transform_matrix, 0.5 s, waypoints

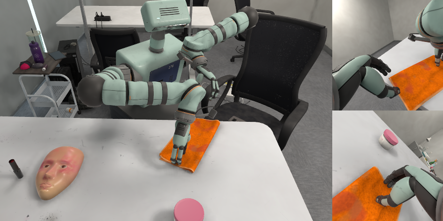R 520 -288 16, 0 -1 -100, 39 -92 1, 32, tips 13 17 105, 18 62 106, 3 62 105. L 418 -69 95, 23 -51 -83, -96 -25 -11, 40, tips 12 -13 104, 18 -65 105, 4 -66 105. Camera 881 -682 603, -59 54 -61, 68 73 0
right matrix: 0.920 0.391 0.002 0.520 0.391 -0.920 -0.009 -0.288 -0.001 0.009 -1.000 0.016; gripper: 0.032; thumb: 0.013 0.017 0.105; index: 0.018 0.062 0.106; middle: 0.003 0.062 0.105
left matrix: 0.152 -0.960 0.233 0.418 -0.819 -0.255 -0.514 -0.069 0.553 -0.113 -0.826 0.095; gripper: 0.040; thumb: 0.012 -0.013 0.104; index: 0.018 -0.065 0.105; middle: 0.004 -0.066 0.105

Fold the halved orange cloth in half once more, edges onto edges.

right matrix: 0.918 0.396 0.005 0.520 0.396 -0.918 -0.013 -0.287 -0.001 0.013 -1.000 0.009; gripper: 0.024; thumb: 0.013 0.022 0.105; index: 0.018 0.056 0.106; middle: 0.003 0.057 0.105
left matrix: 0.152 -0.960 0.233 0.418 -0.819 -0.254 -0.514 -0.069 0.553 -0.113 -0.826 0.095; gripper: 0.041; thumb: 0.013 -0.013 0.104
